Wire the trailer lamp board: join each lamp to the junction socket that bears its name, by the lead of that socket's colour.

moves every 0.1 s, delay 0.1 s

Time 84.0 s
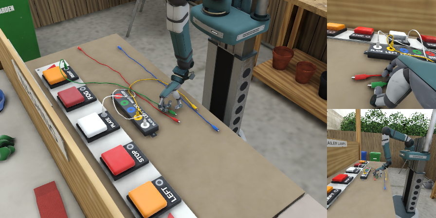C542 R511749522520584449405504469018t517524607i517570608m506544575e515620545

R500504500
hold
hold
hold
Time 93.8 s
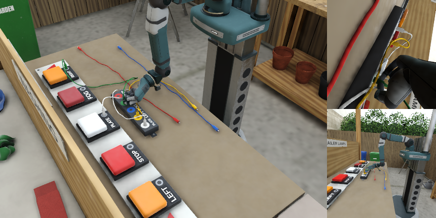C542 R454739532408539499499495400000t515535607i518556610m507545563e497628559

hold
hold
R501503501t506523485
R501502501t505516490i504484487m500499503
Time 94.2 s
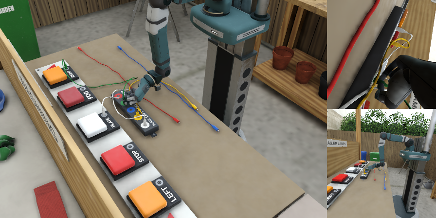C542 R454739532408539499499495400000t515535607i518556610m507545563e498628559

R501501501501500500500t503503497i501499495m500498507
R502500501t502493501i499510498m500499507
R509496501500499500500t502490501i499512498
R518491501500498500500t502489502i499512499m500500502
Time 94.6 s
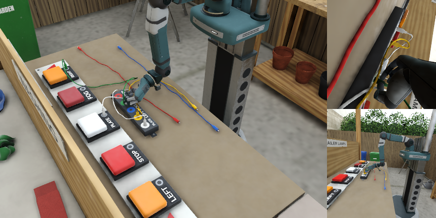C542 R454739532408539499500496400005t516532606i518561607m507543569e498628559

R528486501500496500500t501496500i499505500m500500505
R536481501500495500500
R545477501500493500500i500499501
R550473502500492499500
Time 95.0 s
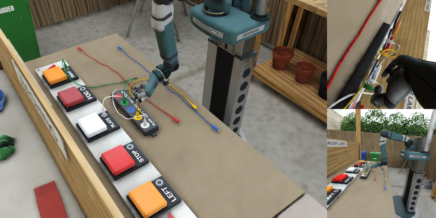C542 R468732532408540493506496400015t518526607i517569607m507543574e501623556

R541467509500495497500i500499500
R524463518501500495500
R498469531501507495500
R475480542500514495500
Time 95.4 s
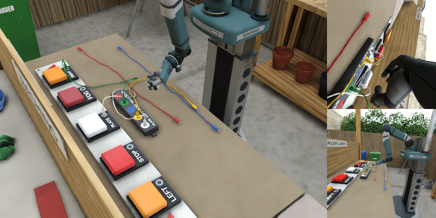C542 R482718538411545490510496401015t518526607i517568608m507544574e509609555

R462488547500517496500
R458490548500518496500
R458492548500518496500
R458493548500517497500
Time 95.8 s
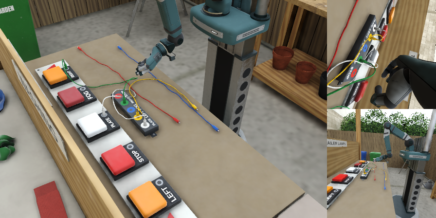C542 R467713558414550511485496401015t518526607i517568608m507544574e502598570

R457495548500517497500
R457496549500516496500
R457496550500516496500
R457497550499516497500
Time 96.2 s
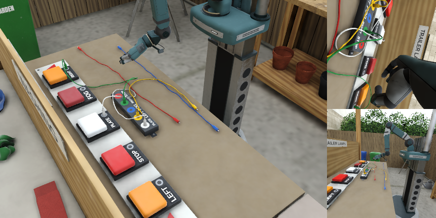C542 R449711578422555531462498408015t518526607i517568608m507544574e498592587

R457498549499515497500
R457499549499514497500
R457499549499513497500
R458500549499513497500
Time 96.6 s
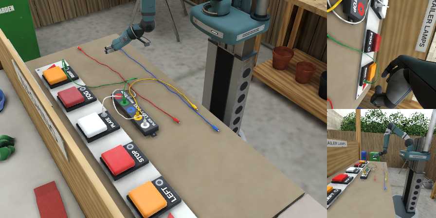C542 R431711599433559545443498418015t518526607i517568608m507544574e495590601

R458502549498512497500
R458504549498511497500
R458505549498510497500
R458506549498510497500
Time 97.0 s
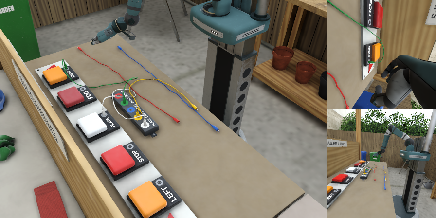C542 R413712620445563555429499429015t518526607i517568608m507544574e492593612

R459508548498509497500
R459511548498509497500
R460514547498508498500
R460518546498508498500
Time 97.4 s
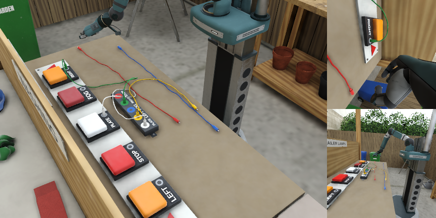C542 R396716641456567560420501440015t518526607i517568608m507544574e488602622

R462525542497507498500
R466532538497506497500
R474536529497505497500
R482537519498504498500
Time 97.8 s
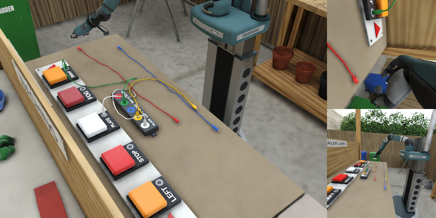C542 R381728659466571561414503448015t518526607i517568608m507544574e482620630

R490533509498502499500
R495527503499501499500
R498519500
R499513499499500500500
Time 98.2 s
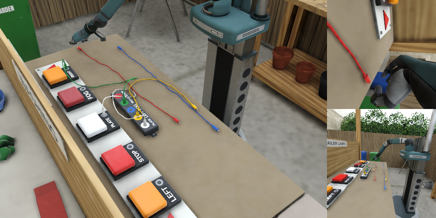C542 R377741663469574560413504451015t518526607i517568608m507544574e480638633

hold
R500502499500500500500
hold
hold
hold
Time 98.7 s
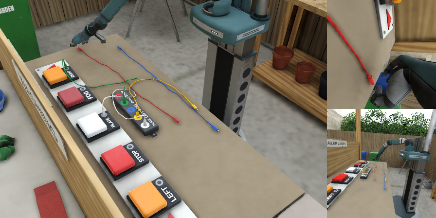C542 R377743663470574560413504451015t518526607i517568608m507544574e480641633

hold
hold
R499500499
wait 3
R500506501
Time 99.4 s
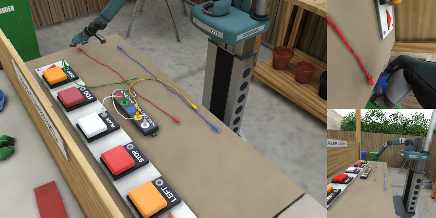C542 R376743662470574560413503451015t518526607i517568608m507544574e480642632

R500512502
R500514501
R500513500
R500509500
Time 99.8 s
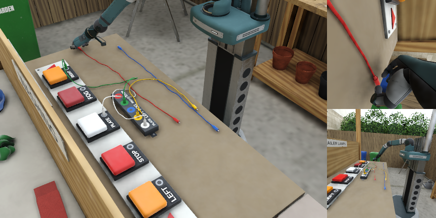C542 R376748663470574560413504451015t518526607i517568608m507544574e480646633

R501507500
R500503500
hold
hold
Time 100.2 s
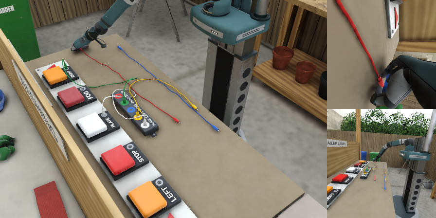C542 R377750663470574560413504451015t518526607i517568608m507544574e480649633

R500500500495504498500t500505500i501495500
R500500501489508495500
R500500501487510494500i501495500
R500500500487511494500i500495500
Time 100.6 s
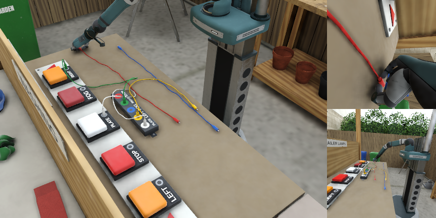C542 R377751663478581554409503458009t518530607i518563608m507544574e480650633

R499500500487511495500i500495500
R499500500487512496500t500502500i500495500
R500500501487514497500t500503500i501495500
R500500501488514497500t500499500i500497500
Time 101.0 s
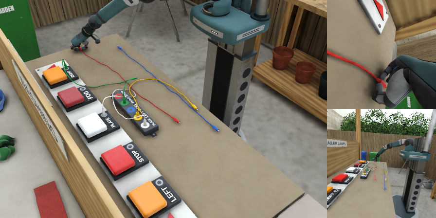C542 R377751662492591540403503474004t518532607i518558608m507544574e481654633

R500500500492509498500t501507496i502493496m500500498
Rt502515491i503486490m500500497
Rt502522487i504482486m500500497
Rt502520488m500500497
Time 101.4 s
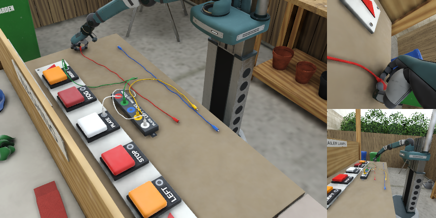C542 R377752662499595532401504485001t518534606i519557608m507544572e482659634

Rt502521487i504480485m500500497
Ri504479485m500500497
R500499500500500501500m500500497
R500491500499502502500m500500497
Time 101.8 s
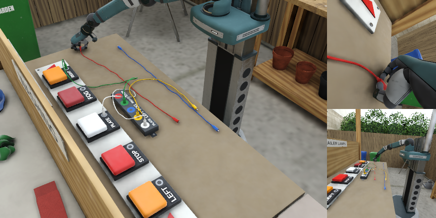C542 R377751662498595532401504484001t518535606i519557608m507544569e482659634

R500481499497505504500
R503469496494508506500m500500497
R506460491492511507500
R511453483489512509500
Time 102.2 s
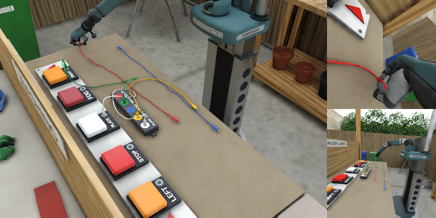C542 R378742661494596526400496493001t518535606i519557609m507544565e480645634

R515452474488512511500i504479483m500501498
R520455465487511511500
R523461459487509510500
R524468454487507509500
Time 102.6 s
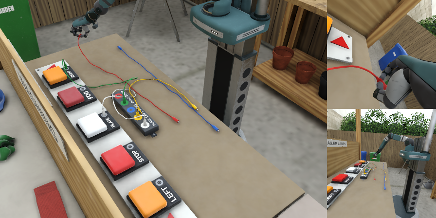C542 R385722648481598510403480513001t518535606i519557609m507545563e483616630

R525474451486506508500
R527480448485505509500
R527485447485504509500
R528490445484503509500
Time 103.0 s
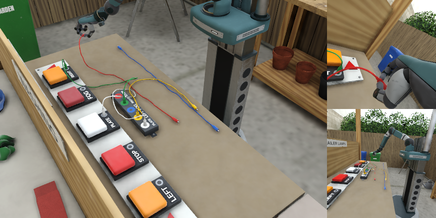C542 R396711627468594492408471526001t518535606i519557609m507545563e489599622

R528495444483503508500
R528499444482502508500
R527501444481501508500
R527503444481500507500
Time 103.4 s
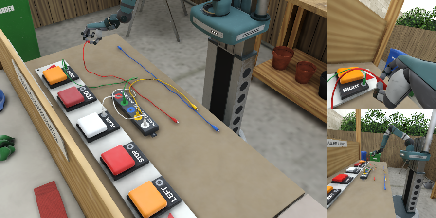C542 R408708603456585471413468537001t518535606i519557609m507545563e492593613

R528504444480499506500
R528505444479498505500
R527506444479497505500
R527507444479496504500
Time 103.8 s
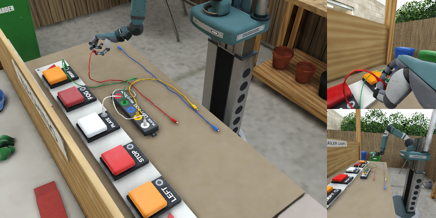C542 R420709579450568447415473545001t518535606i519557609m507545563e491596602

R527510445478495503500
R524518449476496502500
R521527456475497502500t502520488
R515534468478498501500
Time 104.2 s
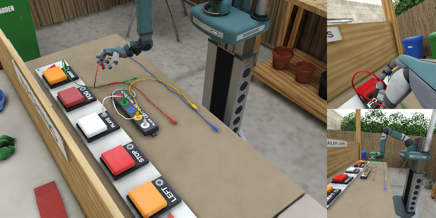C542 R430714557451544425413485547001t518535606i519557609m507545563e488607588

R510536480481499500500
R506532489485500500500
R503526495489500500500
R502519499493501500500
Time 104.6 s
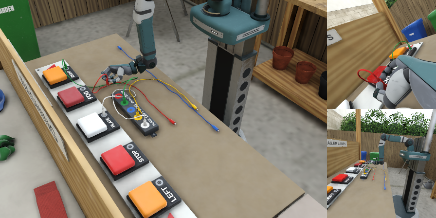C542 R434727549452523415413498549001t518535606i519557609m507545563e485629580

R501512500495501500500
R500506500
Ri505478482
hold
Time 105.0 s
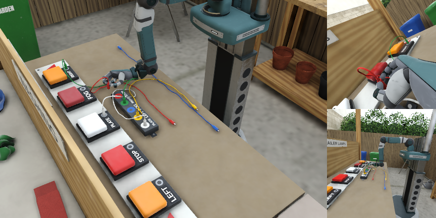C542 R435732548452518414413501549001t518535606i519557609m507545563e484637579

hold
hold
R504500497501499499500
R509500494503498498500
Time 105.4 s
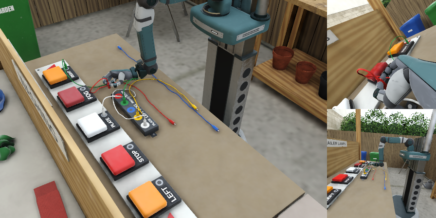C542 R435732548452518414413501549000t518535606i518556608m507545563e484637579

R513500491503497498500
R515501490504496498500
R514502489504496498500
R514503489503496497500
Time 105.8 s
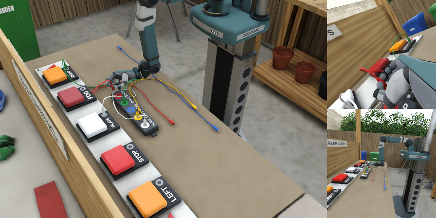C542 R440732545456524413411501545000t518535606i518556608m507545563e486635576

R511504491503497498500
R507505494502498499500
R504505497
R502505499
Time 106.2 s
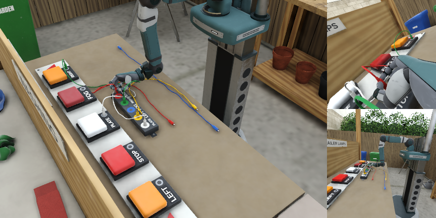C542 R445734542460528413409502542000t518535606i518556608m507545563e487634574

R501505499
R501504500
R500504500
R500504500
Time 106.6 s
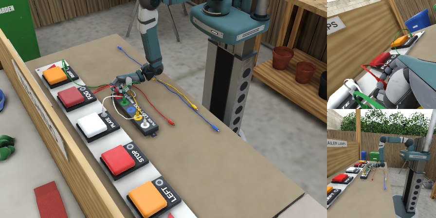C542 R445736541460528413409502542000t518535606i518556608m507545563e487636573

R500504500
R500503500
R501502501
R501501502
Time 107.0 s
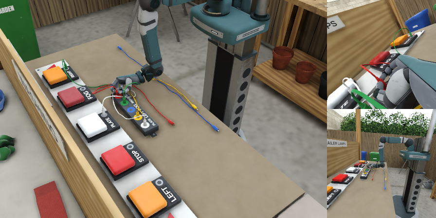C542 R445738541460528412409502542000t518535606i518556608m507545563e487637573

R501501503t502519489
R502501503
R502501503
R502501503
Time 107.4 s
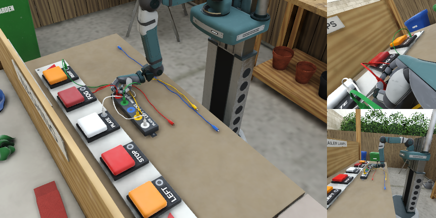C542 R445738542460528413409502542000t518535606i518556608m507545563e487638573

R503503502
R503505502
R503507501
R502507501
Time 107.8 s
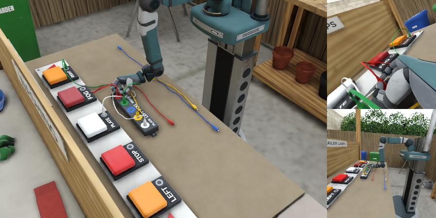C542 R446738542460527413409501542000t519535606i518556608m507545563e487638574

R502508501
R502509501
R502508501
R502509501
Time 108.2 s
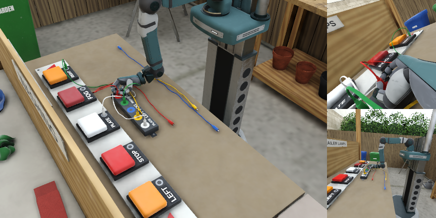C542 R446740542460527413409501542000t519535606i519556608m507545563e487640574

R502509501
Rt501520487i505480485
hold
hold
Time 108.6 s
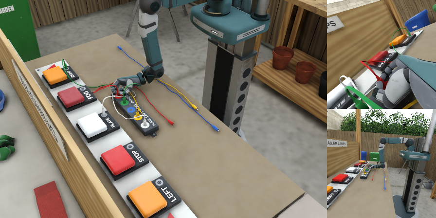C542 R446740542460527413409501542000t520535605i519556608m507545563e487641574

R502502501
R501498501
R501497501500500499500
R501498501
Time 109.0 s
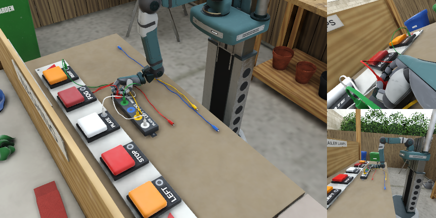C542 R446740543460528413409501542000t520536606i518557609m507545563e487640574

R501501501
R501504501
R501505501
hold
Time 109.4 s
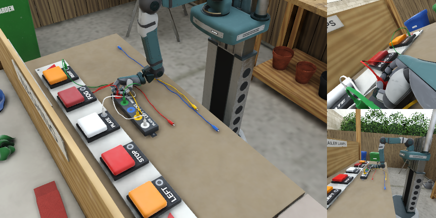C542 R446740543460528413409501542000t520536606i518557609m507545563e487640574

hold
R501503501t500511494i502489493
R501501501t499500500i500499500
Rt500498500i500502500
R501500501t500496500i500504500
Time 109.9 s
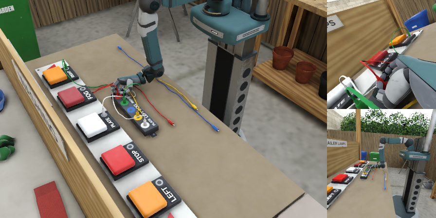C542 R446740543460528413409501542001t520535606i518557609m507545563e487640574

R504497507500501500500t499490500i499512499m500499503
R508493515500502500500t498489501i499513498m500500506
R512489525500504500500t498494501i499508499m500500506
R516487533500505500500t498499500i499501499m500500506
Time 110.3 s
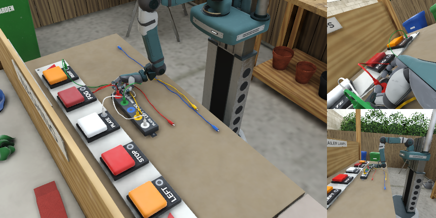C542 R448738547458529414410502544017t519524606i517569608m507544567e486639575

R521484541500507500500i500498500m500499505
R523480546501508500500m499499504
R524472541504507498500
R523464529507504496500m500500502
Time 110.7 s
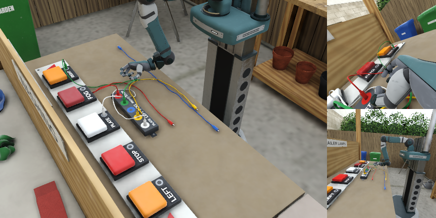C542 R457730566449531419416501553016t517525606i517568608m506543573e483634583

R522461500510496495500
R522464472511488495500
R523471455511484495500
R525479450511482496500
